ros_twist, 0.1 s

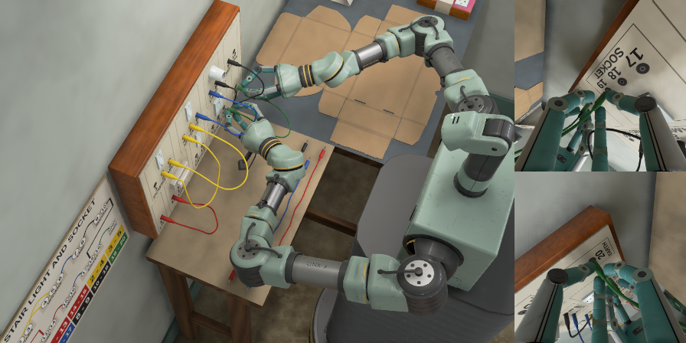R 626 -204 202, 84 47 -27, -54 73 -42, 12, tips 0 -17 148, 13 6 144, -10 4 143. L 625 -124 199, 85 -49 -18, 52 80 29, 20, tips 0 18 147, 15 -9 147, -15 -9 147. Base. Camera 155 766 1660, 20 -45 -87, -91 -41 0

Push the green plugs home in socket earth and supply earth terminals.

right_twist: {linear: {x: 0.000, y: 0.000, z: 0.000}, angular: {x: 0.00, y: 0.00, z: 0.00}}
right_gripper: {position: 0.012}
right_thumb: {thumb_x: 0.000, thumb_y: 0.000, thumb_z: 0.000}
right_index: {index_x: 0.000, index_y: 0.000, index_z: 0.000}
right_middle: {middle_x: 0.000, middle_y: 0.000, middle_z: 0.000}
left_twist: {linear: {x: 0.000, y: 0.000, z: 0.000}, angular: {x: 0.00, y: 0.00, z: 0.00}}
left_gripper: {position: 0.020}
left_thumb: {thumb_x: 0.000, thumb_y: 0.000, thumb_z: 0.000}
left_index: {index_x: 0.000, index_y: 0.000, index_z: 0.000}
left_middle: {middle_x: 0.000, middle_y: 0.000, middle_z: 0.000}
cmd_vel: {linear: {x: 0.000, y: 0.000}, angular: {z: 0.00}}
